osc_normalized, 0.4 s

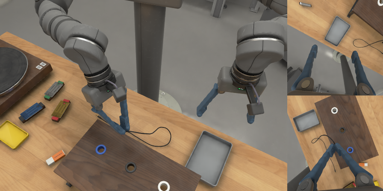R 665 113 195, 20 33 -92, 89 -45 3, 0. L 546 379 211, 0 0 -100, 14 -99 0, 124. Camera 958 269 758, -59 -18 -79, -30 96 0

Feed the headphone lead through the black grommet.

[0.266, 0.161, -0.036, 0.285, -0.104, -0.052, 1.00, 0.000, 0.000, 0.000, 0.000, 0.000, 0.000, -1.00]
